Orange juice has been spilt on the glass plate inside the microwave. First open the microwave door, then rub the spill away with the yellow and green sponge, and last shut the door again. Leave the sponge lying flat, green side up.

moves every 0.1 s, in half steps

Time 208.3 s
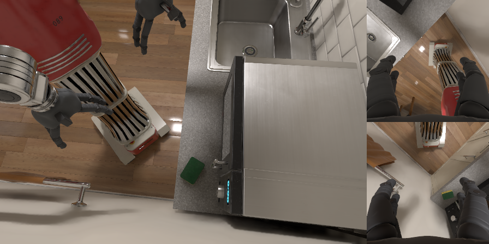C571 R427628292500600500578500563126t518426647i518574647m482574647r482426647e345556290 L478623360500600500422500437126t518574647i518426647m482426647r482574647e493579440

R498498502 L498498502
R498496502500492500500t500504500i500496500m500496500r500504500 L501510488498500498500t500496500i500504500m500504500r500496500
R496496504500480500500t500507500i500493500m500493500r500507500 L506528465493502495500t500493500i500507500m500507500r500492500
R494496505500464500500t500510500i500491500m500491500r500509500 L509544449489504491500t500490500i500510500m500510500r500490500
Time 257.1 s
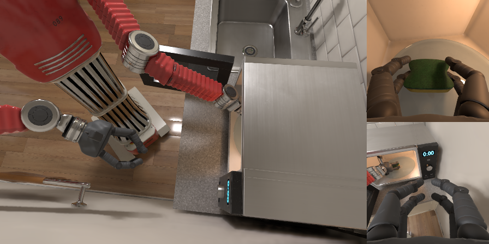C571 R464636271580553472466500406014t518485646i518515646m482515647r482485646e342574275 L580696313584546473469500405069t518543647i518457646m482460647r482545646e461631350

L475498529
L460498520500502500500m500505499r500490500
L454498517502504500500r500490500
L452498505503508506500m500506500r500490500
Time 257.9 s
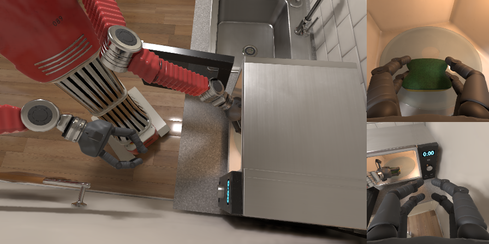C571 R464636271580553472466500406014t518485646i518515646m482515647r482485646e342574275 L563697312577553464457500410069t518543647i518457646m482457647r482542647e450619344

L472498443500522504500
L483498439500522500500
L491498439498522498500
L502498443495518494500r500493499
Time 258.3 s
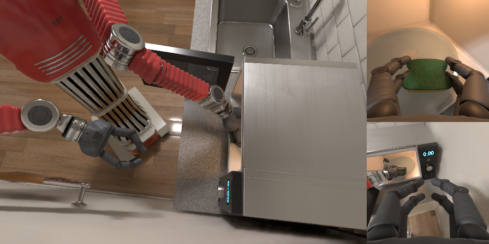C571 R464636271580553472466500406014t518485646i518515646m482515647r482485646e342574275 L559696297569553451442500419069t518543647i518457646m482457647r482541647e452618345

L513498448493514493500m500509499r500494499
L519500454493512493500
L524500459493508493500
L524498463495506494500r500494500
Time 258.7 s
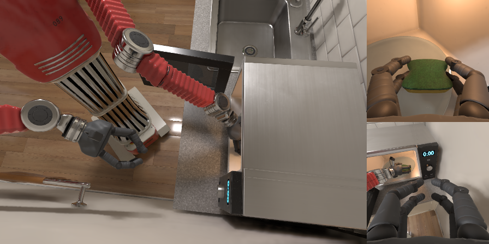C571 R464636271580553472466500406014t518485646i518515646m482515647r482485646e342574275 L563697287568547444436500423069t518543647i518457646m482458646r482542646e457626347

L523498473m500508500r500494500
L522498498498498498500
L522498522498490500500r500494500
L526498539500484500500
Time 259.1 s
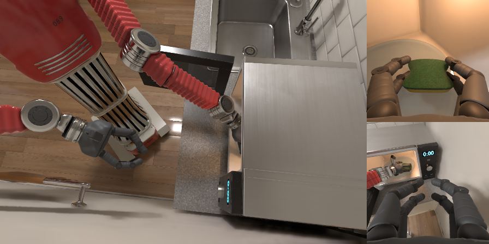C571 R464636271580553472466500406014t518485646i518515646m482515647r482485646e342574275 L567696286569546444437500422069t518543647i518457646m482459646r482544647e461629350

L533498547500480500500
L534500553500478500500m500506500
L534500557500478498500
L532498559500476498500r500491500
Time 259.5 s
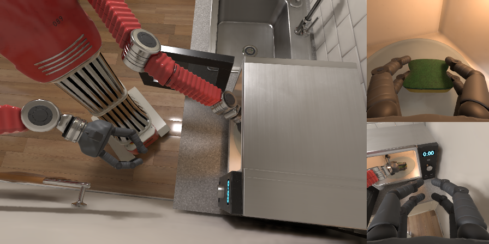C571 R464636271580553472466500406014t518485646i518515646m482515647r482485646e342574275 L574697298577546457451500413069t518543647i518457646m482458647r482544647e462630351

L529498559500476500500m500506500
L525498560502478500500
L520498556502480500500m500505500r500490499
L516498551500482500500
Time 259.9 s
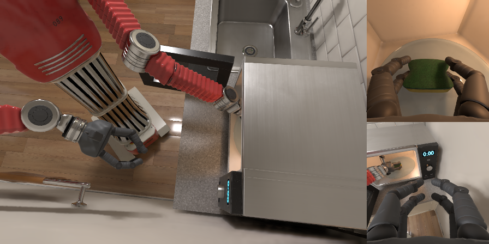C571 R464636271580553472466500406014t518485646i518515646m482515647r482485646e342574275 L579696309583547469465500406069t518543647i518457646m482458647r482544646e461630351

L511498545500484498500
L494498535r500490500
L475498525
L462498520500502500500
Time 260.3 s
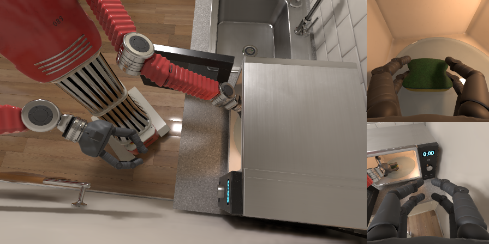C571 R464636271580553472466500406014t518485646i518515646m482515647r482485646e342574275 L578696315585546473470500405069t518543647i518457646m482457647r482542647e457631348

L456498517500504502500
L453498509503508506500
L449498495505512510500
L451496477505516512500
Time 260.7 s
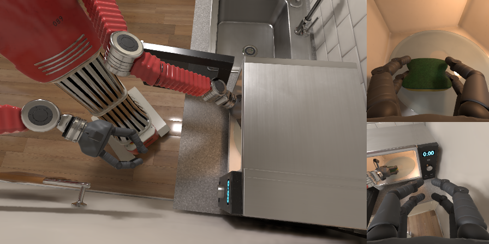C571 R464636271580553472466500406014t518485646i518515646m482515647r482485646e342574275 L568697316581550469464500407069t518543647i518457646m482456647r482541647e450625344

L456498461503520510500
L465498452503522506500m500508499r500493499
L472498445500522502500m500509499
L482498442500522500500r500494499
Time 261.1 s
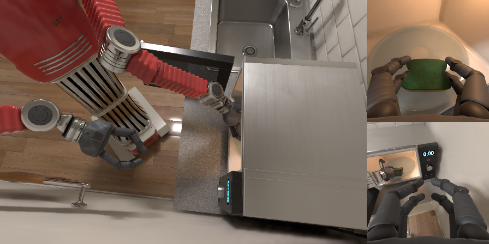C571 R464636271580553472466500406014t518485646i518515646m482515647r482485646e342574275 L559697303572554456448500415069t518543647i518457646m482456646r482541646e449619343

L492498441498520498500
L504498443495518494500m500509500r500495500
L512498446493516493500m500510500
L519500454493512493500r500495500
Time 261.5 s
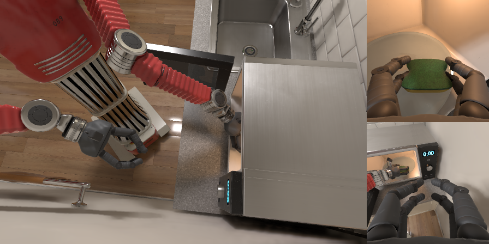C571 R464636271580553472466500406014t518485646i518515646m482515647r482485646e342574275 L560696291568550446438500422069t518543647i518457646m482457646r482542646e453624345

L524498457493508493500r500495500
L524498465495506494500r500495500
L517496472498506498500
L491482491502512502500r500495500
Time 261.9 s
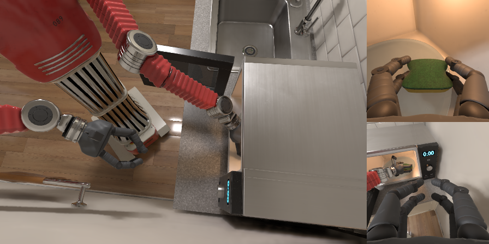C571 R464636271580553472466500406014t518485646i518515646m482515647r482485646e342574275 L564696284566547442434500425069t518543647i518457646m482458646r482542647e459629349

L460468506507520507500
L429466516511530511500e474418483
L408476522516536514500
L402486525520540514500
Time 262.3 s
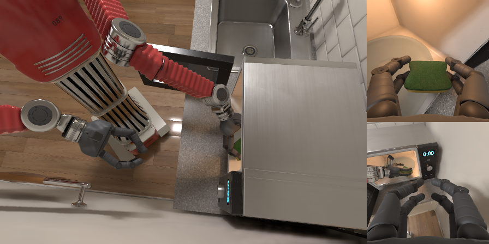C571 R464636271580553472466500406014t518485646i518515646m482515647r482485646e342574275 L550692286551556434421500439069t518543647i518457646m482458647r482544647e454615345

L406494520522544514500r500493499
L422502502524546514500m500507500r500492499
L436508489523550512500
L444510482525552507500
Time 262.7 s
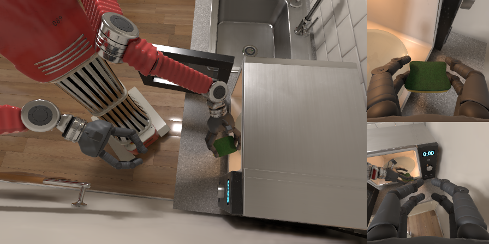C571 R464636271580553472466500406014t518485646i518515646m482515647r482485646e342574275 L530694286518572433403500475069t518543647i518457646m482458647r482543646e451609344

L443510478525552505500e517512506
L438508470523552504500
L434510467522552500500r500492500
L425512458518552498500m500507499
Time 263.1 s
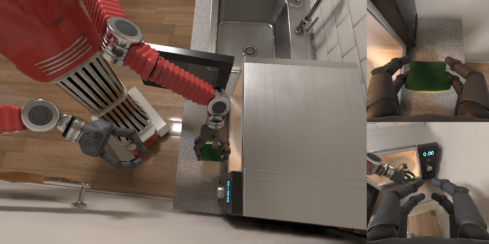C571 R464636271580553472466500406014t518485646i518515646m482515647r482485646e342574275 L516697280493583445401501513069t518543647i518457646m482458647r482543646e452613345

L422512446510548499500
L429508435494532503500
L440506428477510507500e500520498
L456506426463490510500m500506500
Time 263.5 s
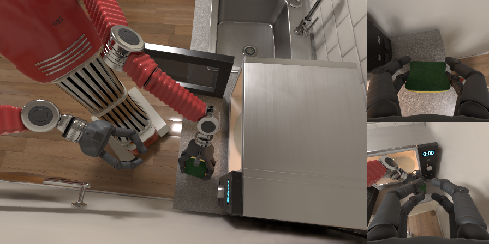C571 R464637271580553472466500406014t518485646i518515646m482515647r482485646e342574275 L501699265481578440405500530069t518543647i518457646m482458647r482543647e452619344

L468514429457480513500e490534497
L480530446467480510500e492550499
L488540465478486504500e494556503
L494528485488492501500e498536502
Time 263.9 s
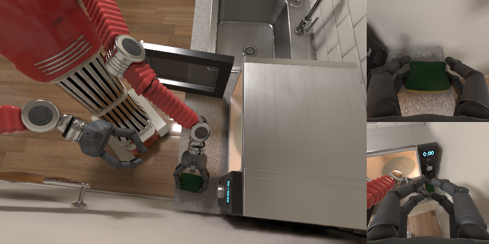C571 R464637271580553472466500406014t518485646i518515646m482515647r482485646e342574275 L497706254485563424402500519069t518543647i518457646m482457647r482542647e450628344

Le500514500
hold
hold
hold
